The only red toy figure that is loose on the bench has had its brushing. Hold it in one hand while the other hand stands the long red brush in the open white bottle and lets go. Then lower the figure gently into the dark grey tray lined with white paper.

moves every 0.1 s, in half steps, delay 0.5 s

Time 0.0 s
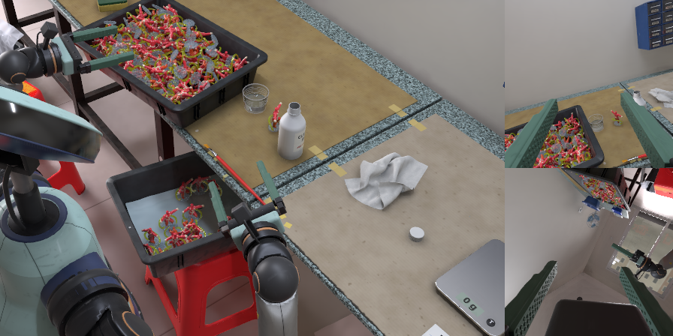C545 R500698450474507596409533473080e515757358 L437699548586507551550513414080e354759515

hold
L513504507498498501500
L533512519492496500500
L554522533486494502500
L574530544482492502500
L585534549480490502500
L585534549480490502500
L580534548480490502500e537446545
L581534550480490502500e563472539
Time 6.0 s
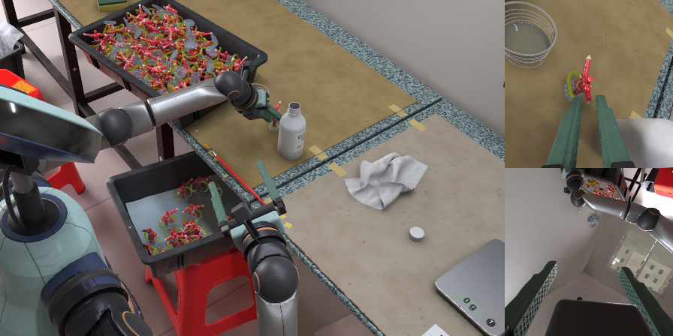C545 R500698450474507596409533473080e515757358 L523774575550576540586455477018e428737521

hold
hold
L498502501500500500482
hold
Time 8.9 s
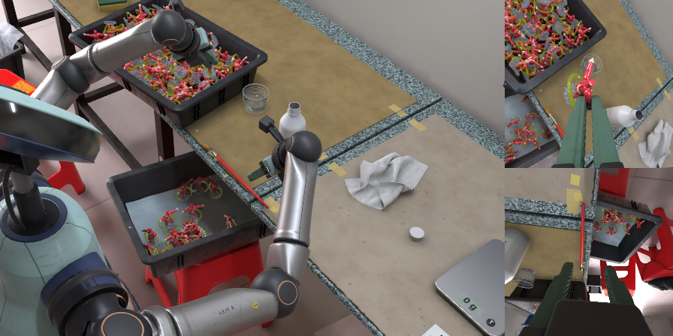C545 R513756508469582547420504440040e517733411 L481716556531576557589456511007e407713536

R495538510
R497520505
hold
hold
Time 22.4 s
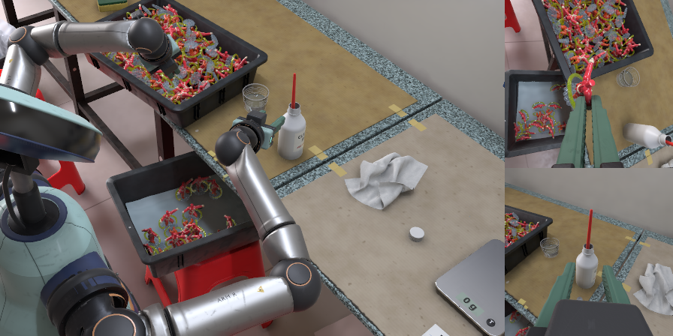C545 R519724520536539585592500461034e524714404 L460725552511582557579458545007e387696537

L454598502487466498500
L456600501487466500500
L459598502489468499500
L470584503494476500500
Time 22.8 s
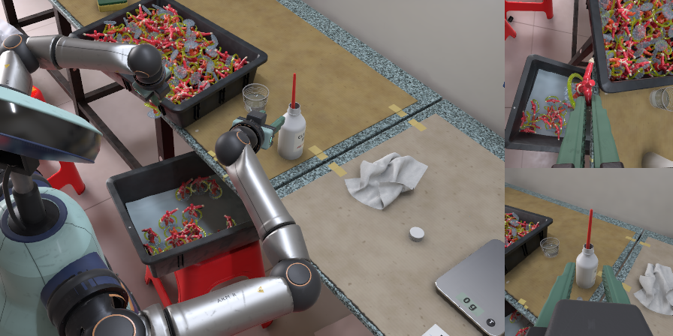C545 R519723520536539585592500461034e524714404 L449747553498587549564463568007e381703538

L482568503498484501500
L491560505501488502500e502532499
L493564504501490502500e503558497
L496572508503492503500e506580492
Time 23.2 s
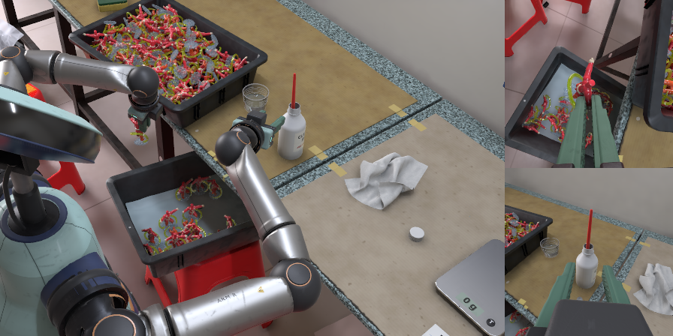C545 R519723520536539585592500461034e524714404 L439768553487591538543471585007e376711538

L499582509506494505500e511584488
L504592511508496506500e518580484
L508600512513500507500e529578480
L510600512513500508500e535572477
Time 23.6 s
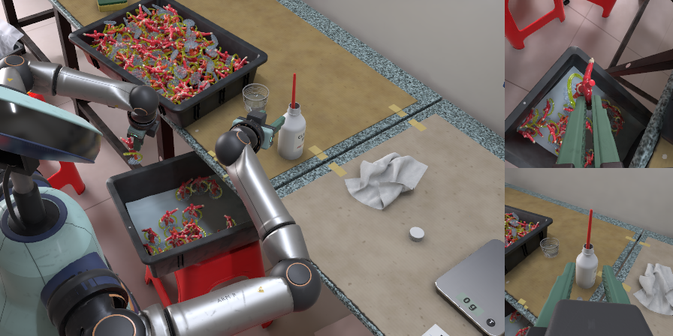C545 R519723520536539585592500461034e524714404 L434785554481592534530473591007e376717538

L509594510513500507500e535562477
L507586508510502505500e530552476
L506582506508502504500e528548475
L506576505508502504500e528544475
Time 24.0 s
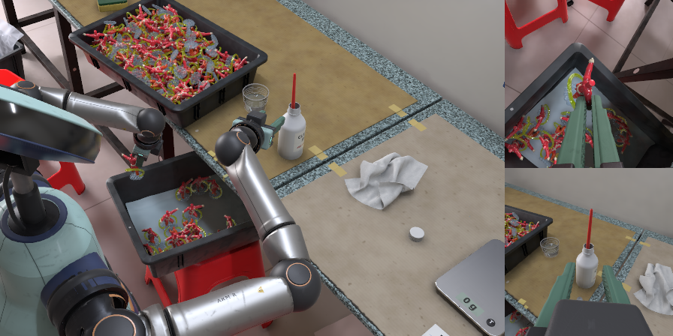C545 R519724520536539585592500461034e524714404 L434802556476590535526471592007e379734536

L505572503508500504500e527542473
L503558503505500503500e524534476
L503542503504500501500
L501522502
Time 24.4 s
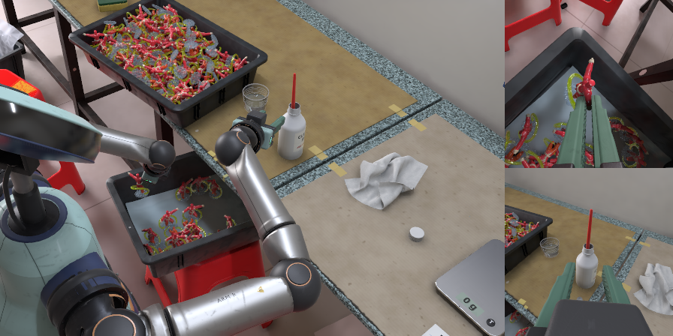C545 R519723520536539585592500461034e524714404 L436823558471586543528465589007e386748531

L500508500
L500500500
hold
hold
